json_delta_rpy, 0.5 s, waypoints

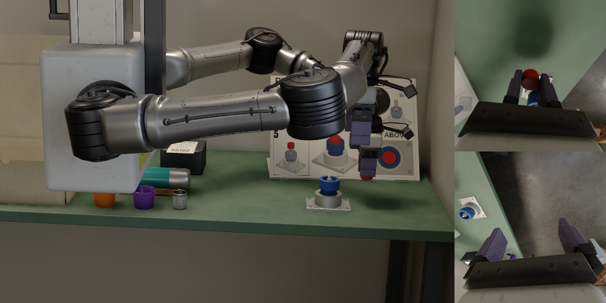R 522 24 274, 0 0 -100, 0 -100 0, 94. L 595 353 91, 1 0 -100, 0 -100 0, 30. Camera 327 -1500 675, -5 96 -28, 100 5 2

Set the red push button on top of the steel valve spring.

{"right": {"position": {"x": -0.6, "y": -0.2, "z": -0.2}}, "left": {"position": {"x": -87.4, "y": -32.2, "z": 31.0}, "rotation": {"roll": -0.2, "pitch": 0.3, "yaw": 0.0}, "grip": 0.00}}
